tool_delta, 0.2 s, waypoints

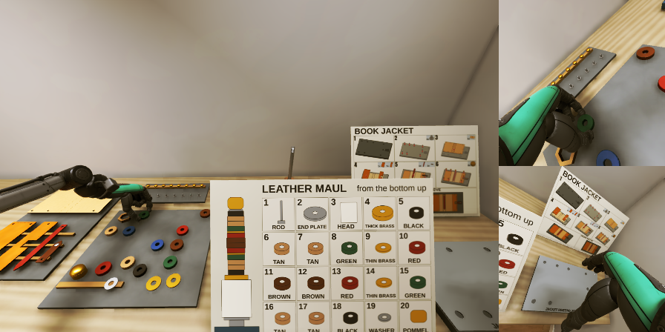R 446 215 191, 0 100 0, 33 0 95, 96, tips 15 -12 123, 21 106 124, 4 106 125, -13 107 122, -28 104 102. L -356 443 477, 16 99 -6, -36 0 -93, 17, tips 15 -24 124, 15 -68 126, 6 -44 74, -10 -40 66, -21 -39 59. Base. Camera 466, 0 49 87, 100 1 0

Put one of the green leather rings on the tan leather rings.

R500500500 L501500495500500500484t501491498i501508497m500500497r500500497l501500498 B500500500
